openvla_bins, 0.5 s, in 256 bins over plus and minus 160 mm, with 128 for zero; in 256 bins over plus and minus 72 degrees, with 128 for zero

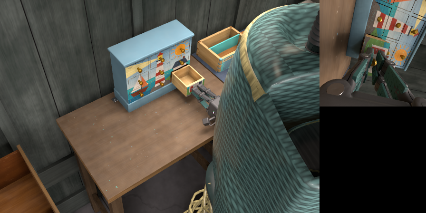R 157 -63 1396, -61 -63 49, 3 -63 -78, 10. Camera 1899, 0 -66 -75

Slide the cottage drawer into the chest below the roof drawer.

115 114 140 128 128 128 0
